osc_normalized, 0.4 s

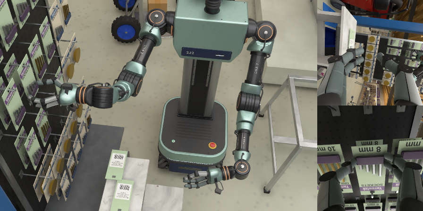R 622 -589 815, 1 -100 -1, 100 1 0, 62, tips 0 -40 145, 12 39 147, -12 39 147. L 649 -30 369, 28 -95 -14, 10 -12 99, 28, tips 0 23 145, 12 -22 147, -12 -22 147. Camera 1422 -76 1741, -65 -7 -76, -13 99 2

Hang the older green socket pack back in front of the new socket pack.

[-0.002, -0.022, -0.017, 0.000, 0.000, 0.000, 0.26, 0.000, 0.000, 0.000, 0.000, 0.000, 0.000, 0.000, 0.000, 0.000, 0.000, 0.000, 0.000, 0.000, 0.000, 0.000, 0.56, 0.000, 0.000, 0.000, 0.000, 0.000, 0.000, 0.000, 0.000, 0.000]
